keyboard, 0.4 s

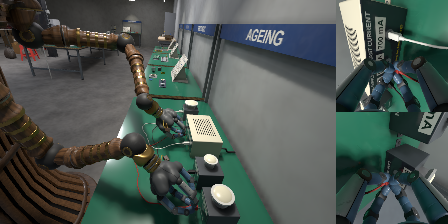R 127 523 327, 75 60 -29, 38 -74 -55, 5, tips 0 -17 176, 6 -4 170, -2 8 172, -17 4 177. L 123 521 731, 74 66 11, -36 53 -77, 5, tips 0 17 176, 7 4 170, -3 -8 172, -18 -4 177. Camera 586, 4 48 88, 100 -8 0

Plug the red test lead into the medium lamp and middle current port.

R> d13 r1 x5 thumb 0 -1 1 index 1 0 1 middle 0 1 1 ring -1 0 1 L> d12 w1 x5
